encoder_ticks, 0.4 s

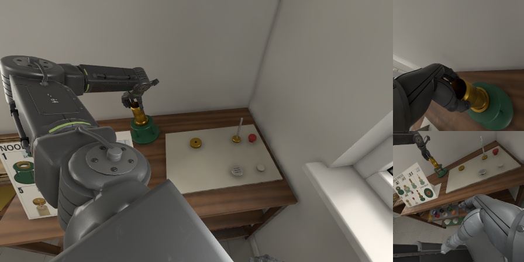R joints 7 47 -41 136 83 -67 40, 204 -28 1015, -79 44 -42, 60 70 -39, 81, tips 13 -10 103, 18 89 104, 3 89 105, -11 90 102, -24 88 86. L joints 60 102 -87 90 57 -69 105, 277 709 1011, -1 0 -100, 22 -98 0, 46, tips 13 -9 105, 18 -68 105, 3 -68 105, -10 -64 102, -23 -65 92. Torso joints 833. Base. Head 50 47. Camera 103 63 1502, 43 52 -73, 77 -64 0
2133,2580,1581,3594,2994,1283,2500,81,13,-10,103,18,89,104,3,89,105,-11,90,102,-24,88,86,2728,3214,1062,3066,2692,1266,3242,46,13,-9,105,18,-68,105,3,-68,105,-10,-64,102,-23,-65,92,833,0,0,2048,2622,2585

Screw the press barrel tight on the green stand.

2134,2578,1580,3594,2994,1282,2501,81,13,-10,103,18,89,104,3,89,105,-11,90,102,-24,88,86,2673,3325,1007,3077,2862,1755,2616,30,14,-33,100,17,-55,103,3,-58,103,-10,-61,102,-23,-62,92,832,0,0,2048,2620,2584
